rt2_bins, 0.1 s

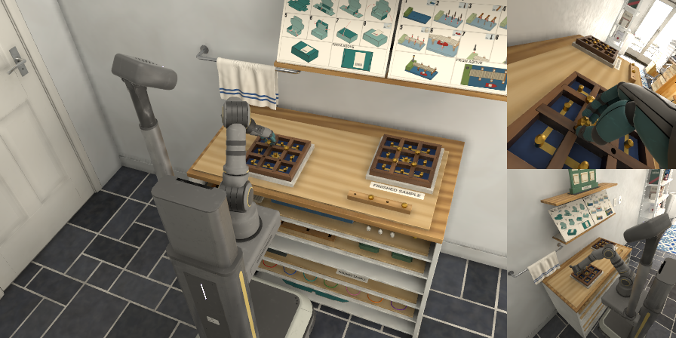R 488 80 85, 35 -4 -93, -1 -100 4, 15, tips 13 24 105, 18 51 105, 3 51 105. Base. Camera -837 -626 1341, 63 38 -68, 43 -90 -11

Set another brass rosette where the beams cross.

0 128 128 128 128 128 128 255 128 128 128 128 128 128 128 128 128 128 128 128
